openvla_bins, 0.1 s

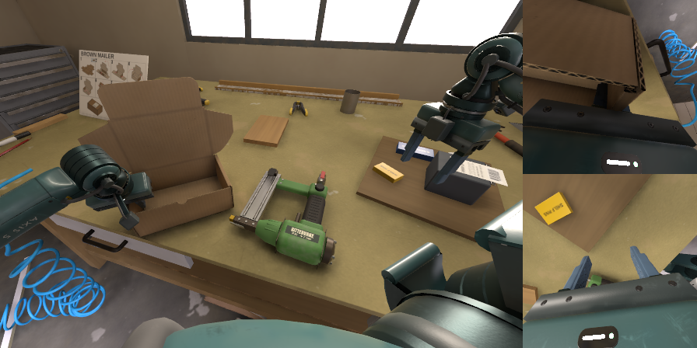R 352 -17 436, -3 77 64, 32 62 -72, 70. L -319 78 515, -19 42 89, -92 25 -31, 9. Base. Head -26 40. Camera 425, 0 -76 -64

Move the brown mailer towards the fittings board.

132 124 142 128 152 149 162 130 129 130 128 128 128 0 128 128 128 128 128
